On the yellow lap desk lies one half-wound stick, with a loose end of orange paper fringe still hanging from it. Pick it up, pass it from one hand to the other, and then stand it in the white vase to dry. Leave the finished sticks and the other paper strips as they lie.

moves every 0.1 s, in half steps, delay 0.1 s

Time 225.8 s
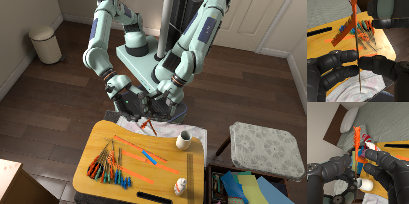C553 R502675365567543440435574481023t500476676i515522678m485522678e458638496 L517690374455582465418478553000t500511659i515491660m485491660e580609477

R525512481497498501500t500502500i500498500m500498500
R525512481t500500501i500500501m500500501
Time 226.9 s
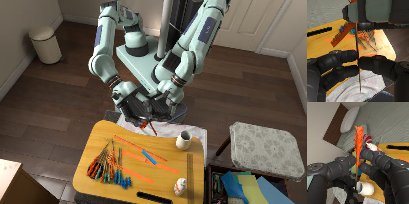C553 R508678360567543440435573480005t500486677i515514678m485513678e462643491 L517690374455582466418478553000t500511659i515491660m485491660e580609477

R500500500t500501500i500499500
Rm500499500
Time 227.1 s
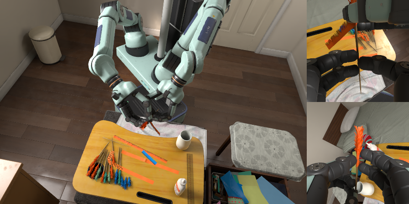C553 R508678360567543440435573480003t500486677i515513679m485512678e462643491 L517690374455582466418478553000t500511659i515491660m485491660e580609477

Rt500505498i500496499m500497499
Rt500509497i500493498m500495498
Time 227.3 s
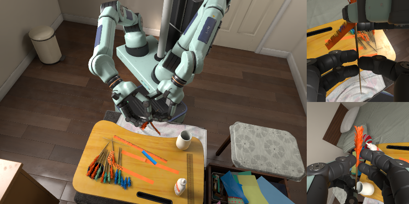C553 R508678360567543440435573480004t500486677i515513679m485511678e462643491 L517690374455582466418478553000t500511659i515491660m485491660e580609477

Rt500510496i500492497m500494497
hold
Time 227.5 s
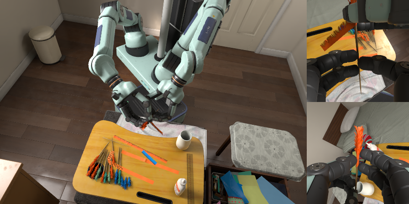C553 R508678360567543440435573480002t500487677i515513679m485511678e462643491 L517690374455582466418478553000t500511659i515491660m485491660e580609477

hold
Rm500494498
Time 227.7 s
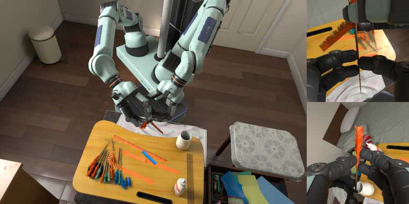C553 R508678360567543440435573480002t500487677i515512678m485511678e462643491 L517690374455582466418478553000t500511659i515491660m485491660e580609477

hold
hold
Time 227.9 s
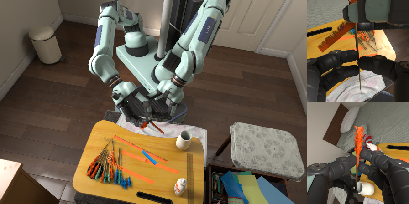C553 R508678360567543440435573480002t500487677i515512678m485511678e462643491 L517690374455582466418478553000t500511659i515491660m485491660e580609477

hold
Lt500499499i500501500m500502499
L501498503t500501500i500501500m500501500
L501496503i500499500m500499500
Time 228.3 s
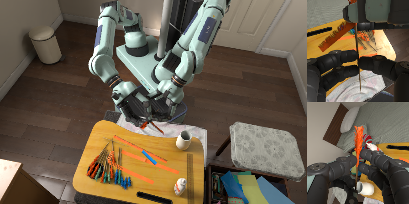C553 R508678360567543440435573480002t500487677i515512678m485511678e462643491 L517690374455582466418478553000t500511659i515491660m485491660e580609477

L503494504t500501500
L505488503t500501500i500498500m500498500
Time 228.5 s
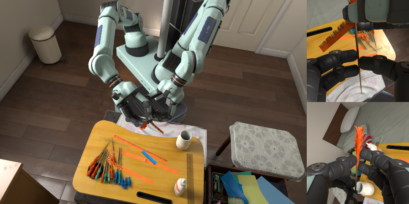C553 R508678360567543440435573480001t500487677i515512678m485510678e462643491 L517689374455582466418478553000t500512659i515491660m485492660e581609478

L510480507t500503500i500497500m500496500
R502500501 L520464514t500506500i500494500m500493500
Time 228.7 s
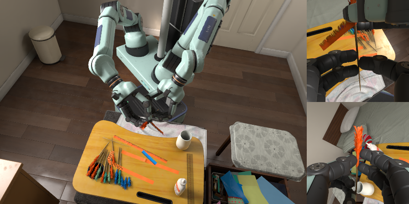C553 R508678360567543440435573480001t500487677i515512678m485511678e462643491 L518688374455582466418478553000t500512659i515490660m485491660e581609479

R504500502497500501500 L527448522t500509500i500491500m500490500
R515502505494500504500 L536430527t500511500i500489500m500489500
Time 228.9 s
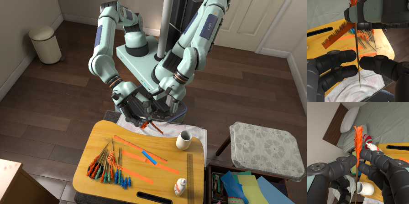C553 R508678360567543440435573480001t500487677i515512678m485511678e462643491 L520685376455582465418478553005t500515659i515488660m485488660e582609481

R527506509489498508500 L539418530t500511500i500488500m500488500
R547510512483496512500 L542412532t500511502i500488500m500488500
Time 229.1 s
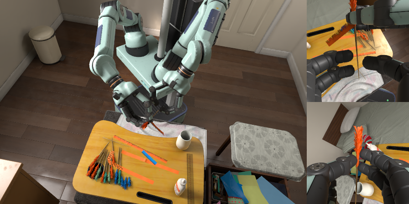C553 R509678361567542439434572478001t500487677i515512678m485511678e461642492 L523678379455582465418478553018t500522659i515481660m485481660e583610486

R560516514478496513500 L542410532t500511501i500488500m500488500
R571518520474494516500 L540410531t500511505i500488505m500489505
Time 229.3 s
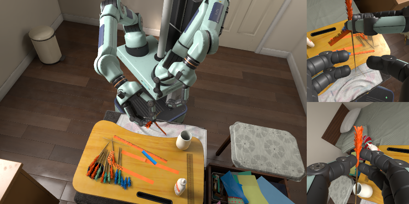C553 R514679362566541438432568473001t500487677i515512678m485511678e462640493 L527669382455582465418478553032t500528659i515474660m485474660e584611491

R576520522471494517500 L539412530t500507503m500492505
R579520521469494518500 L534424526i500495504m500495504
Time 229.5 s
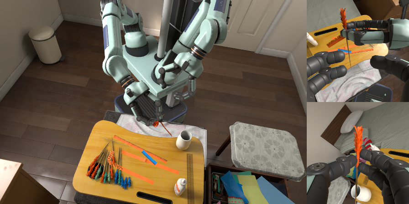C553 R521681363565539435429562466001t500487677i515512678m485511678e462638495 L532659385455582465418478553046t500535661i515467661m485467661e585612495

R580520519469494518500 L530436521
R578520519471492519500 L520454514
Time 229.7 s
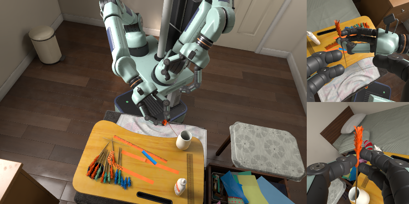C553 R529683366564536432426553458001t500487677i515512678m485511678e460638496 L535651388455582465418478553054t500539663i515463665m485463665e585613498

R577522520471492519500 L513472509
R575522519471494517500 L504488504
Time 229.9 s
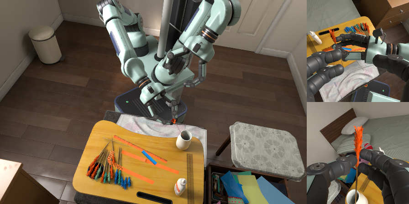C553 R538685368563533430424542451001t500487677i515512678m485511678e457641494 L538646390455582465418478553054t500539663i515462665m485462665e586613498

R569520519472494515500
R570516517472494515500
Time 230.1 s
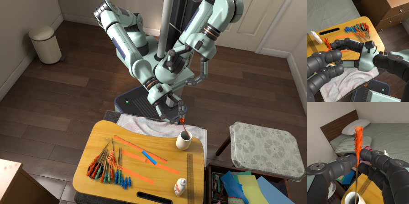C553 R546688370563530428423532445001t500487677i515512678m485511678e453647491 L539644391455582465418478553054t500539663i515462665m485462665e586613498

R573516519471494517500 L500500500
R572516518472494515500e498578459
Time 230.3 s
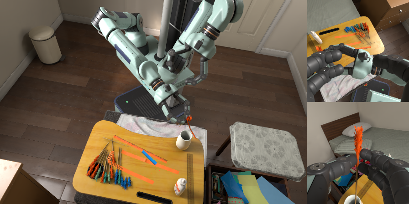C553 R553689371563526427422521441001t500487677i515512678m485511678e450654487 L538644391455582465418478553054t500539663i515462665m485462665e586613498

R562514515476494513500e503568466
R542512510482496509500
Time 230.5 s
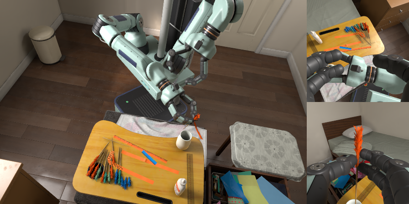C553 R561691373563523426423510438001t500487677i515512678m485511678e451662483 L539644391455582465418478553054t500539663i515462665m485462665e586613498

R530508508487496507500
R515504505
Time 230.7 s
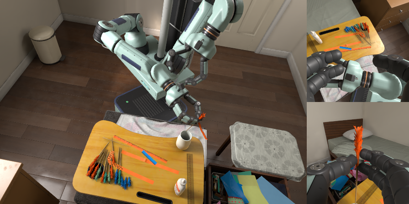C553 R566692374563520425423503436001t500487677i515512678m485511678e452667480 L539644391455582466418478553054t500539663i515462665m485462665e586613498

hold
hold
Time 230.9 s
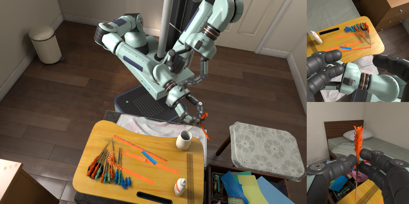C553 R567693375564519425424500435001t500487677i515512678m485511678e452668479 L539644391455582465418478553054t500539663i515462665m485462665e586613498

hold
hold
